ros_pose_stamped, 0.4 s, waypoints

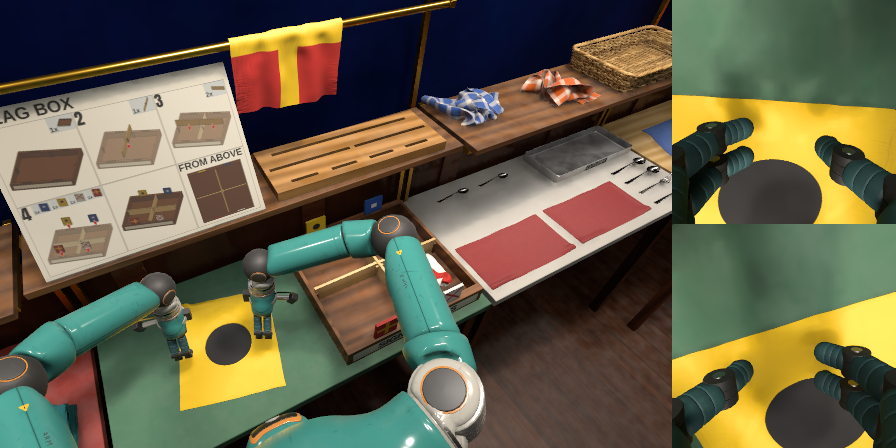R 509 -99 833, 3 3 -100, -88 47 -1, 44, tips 0 -31 145, 12 30 146, -12 30 147. L 555 101 833, 7 -1 -100, 97 -22 7, 44, tips 0 31 146, 12 -30 147, -12 -30 147. Base. Camera -85 40 1795, 61 -35 -71, -48 -88 2
right_pose: {position: {x: 0.5095, y: -0.0989, z: 0.8332}, orientation: {x: -0.515, y: 0.857, z: 0.004, w: 0.020}}
right_gripper: {position: 0.0436}
right_thumb: {thumb_x: 0.0000, thumb_y: -0.0311, thumb_z: 0.1454}
right_index: {index_x: 0.0115, index_y: 0.0297, index_z: 0.1464}
right_middle: {middle_x: -0.0115, middle_y: 0.0296, middle_z: 0.1466}
left_pose: {position: {x: 0.5552, y: 0.1007, z: 0.8334}, orientation: {x: 0.779, y: 0.626, z: 0.023, w: 0.024}}
left_gripper: {position: 0.0440}
left_thumb: {thumb_x: 0.0000, thumb_y: 0.0313, thumb_z: 0.1457}
left_index: {index_x: 0.0115, index_y: -0.0299, index_z: 0.1467}
left_middle: {middle_x: -0.0115, middle_y: -0.0296, middle_z: 0.1467}
base: {forward: 0.0000, left: 0.0000, turn_left: 0.000}

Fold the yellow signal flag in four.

right_pose: {position: {x: 0.5035, y: -0.0971, z: 0.8256}, orientation: {x: -0.604, y: 0.797, z: 0.004, w: 0.004}}
right_gripper: {position: 0.0435}
right_thumb: {thumb_x: 0.0000, thumb_y: -0.0312, thumb_z: 0.1454}
right_index: {index_x: 0.0115, index_y: 0.0289, index_z: 0.1463}
right_middle: {middle_x: -0.0115, middle_y: 0.0288, middle_z: 0.1465}
left_pose: {position: {x: 0.5506, y: 0.1008, z: 0.8249}, orientation: {x: 0.785, y: 0.620, z: 0.007, w: 0.008}}
left_gripper: {position: 0.0438}
left_thumb: {thumb_x: 0.0000, thumb_y: 0.0314, thumb_z: 0.1456}
left_index: {index_x: 0.0115, index_y: -0.0304, index_z: 0.1467}
left_middle: {middle_x: -0.0115, middle_y: -0.0296, middle_z: 0.1466}
base: {forward: 0.0000, left: 0.0002, turn_left: 0.000}
